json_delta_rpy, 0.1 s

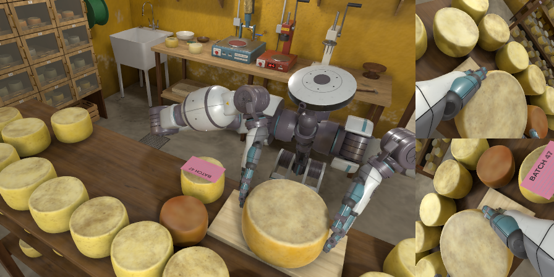R 625 15 156, 21 90 -37, 38 -43 -82, 36, tips 72 128 92, 38 178 118, 6 190 125. L 621 106 147, 15 -91 -38, -59 -39 71, 35, tips 72 -128 92, 38 -177 119, 6 -190 125. Camera 1208 92 694, -72 -38 -58, -49 87 4

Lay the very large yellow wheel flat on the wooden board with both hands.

{"right": {"position": {"x": 0.4, "y": -1.1, "z": -5.1}, "grip": 0.17}, "left": {"position": {"x": 0.8, "y": 0.7, "z": -4.9}, "grip": 0.17}}
